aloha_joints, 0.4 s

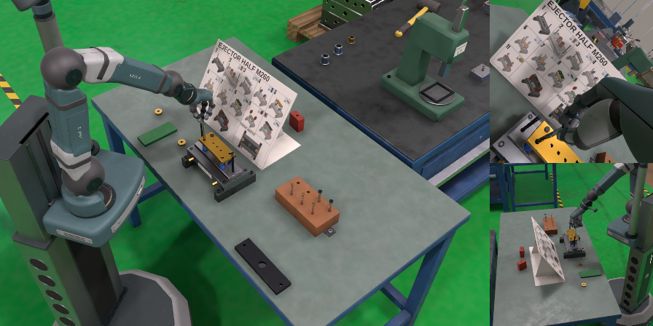R joints -63 -1 132 11 0, 244 398 235, 1 1 -100, 45 89 1, 5, tips 15 36 125, 24 55 126, 6 57 125. Torso joints 644. Base. Camera 809 -815 1411, -23 65 -72, 95 32 -1
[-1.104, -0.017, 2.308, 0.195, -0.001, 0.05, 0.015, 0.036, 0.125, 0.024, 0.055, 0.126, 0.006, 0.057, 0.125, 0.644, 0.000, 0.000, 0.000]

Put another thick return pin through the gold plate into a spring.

[-1.104, -0.001, 2.319, 0.167, -0.001, 0.00, 0.015, 0.040, 0.124, 0.024, 0.053, 0.125, 0.006, 0.054, 0.124, 0.644, 0.000, 0.000, 0.000]
